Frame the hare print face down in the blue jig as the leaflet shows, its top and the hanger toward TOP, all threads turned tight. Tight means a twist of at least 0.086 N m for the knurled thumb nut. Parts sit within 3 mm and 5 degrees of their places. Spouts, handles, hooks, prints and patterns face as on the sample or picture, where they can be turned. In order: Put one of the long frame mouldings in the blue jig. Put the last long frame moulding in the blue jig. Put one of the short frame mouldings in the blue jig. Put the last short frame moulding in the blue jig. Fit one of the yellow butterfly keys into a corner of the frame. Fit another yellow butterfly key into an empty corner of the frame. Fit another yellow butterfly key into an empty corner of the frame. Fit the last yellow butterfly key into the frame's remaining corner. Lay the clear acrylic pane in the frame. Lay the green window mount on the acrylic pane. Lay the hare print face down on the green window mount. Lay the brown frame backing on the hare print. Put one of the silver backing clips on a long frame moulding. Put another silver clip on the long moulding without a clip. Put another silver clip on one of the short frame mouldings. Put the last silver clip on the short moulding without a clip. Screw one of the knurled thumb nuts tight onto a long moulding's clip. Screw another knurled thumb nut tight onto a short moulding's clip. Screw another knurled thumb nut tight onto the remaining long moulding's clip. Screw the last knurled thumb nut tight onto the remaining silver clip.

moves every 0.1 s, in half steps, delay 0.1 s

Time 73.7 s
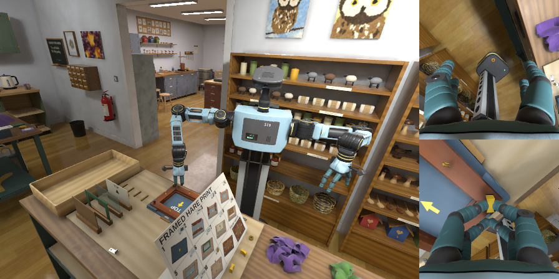C525 R459683482497600501478498598000t519494628i519511630m481505630r481495630e453598551 L648638433499600500410500457112t519566631i519434631m481434631r481566631e700598486

hold
hold
Rt499519490
R502516502t500509496i500479490m500482490r500518490
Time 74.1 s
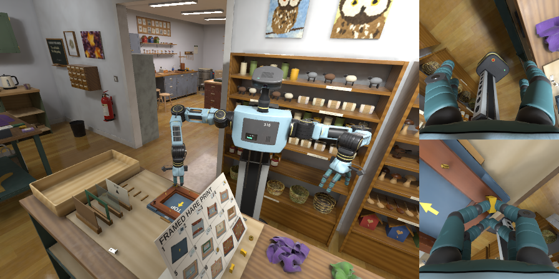C525 R459683482497600501478498598000t519496626i519513630m481505630r481495630e453598551 L647638433500600500410500457112t519566631i519434631m481434631r481566631e700598486

R502506502t500499501i500499500m500501500r500501500
R502500502t500497501i500501500m500502500r500498500
R503494504t500495501i500502499m500503500r500497500
R503488504
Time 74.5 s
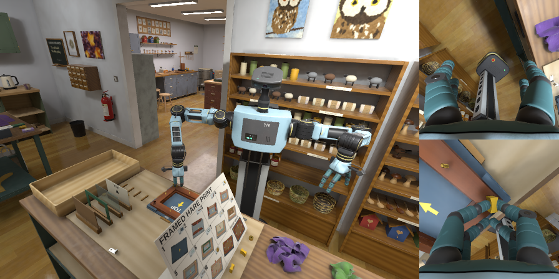C525 R459684482498600502478498598004t519496627i519516631m481507630r481494630e453598551 L647638432500600500410500457112t519566631i519434631m481434631r481566631e700598486

R503484504
R503480504498500498500m500503500r500496500
R501474504496500499500t500499501i500498500m500504500r500495500
R501474504494500499500
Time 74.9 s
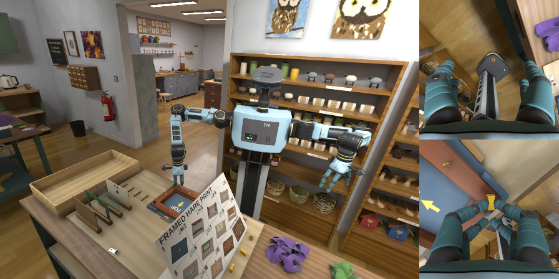C525 R459681483499600502478498598008t519492627i519516630m481510630r481491630e453597552 L647638432500600500410500457112t519566631i519434631m481434631r481566631e700598486

Rt500497502m500503500r500497500
Rt499496503m500503501r500497501
Rt499495502i500500501
hold
